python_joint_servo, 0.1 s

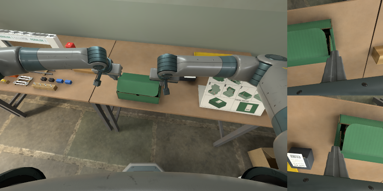R joints 71 29 -89 118 46 -94 96, 588 -104 167, 41 -7 -91, 15 99 -1, 0. L joints 78 40 -97 115 51 -73 74, 630 161 169, 42 -6 -91, 15 99 1, 0. Torso joints 806. Base. Head 0 56. Camera 127 0 739, 55 0 -83, 0 -100 0
right.servo_j([1.236, 0.513, -1.558, 2.061, 0.809, -1.635, 1.680])
right.gripper.move(0.000)
left.servo_j([1.369, 0.698, -1.694, 2.011, 0.890, -1.275, 1.293])
left.gripper.move(0.000)
torso.move(0.806)
base.move(0.000, 0.000, 0.000)
head.move(-0.001, 0.978)

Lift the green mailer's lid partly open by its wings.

right.servo_j([1.278, 0.517, -1.531, 2.035, 0.856, -1.624, 1.641])
left.servo_j([1.410, 0.683, -1.671, 1.973, 0.954, -1.273, 1.248])
torso.move(0.805)
head.move(-0.001, 0.977)
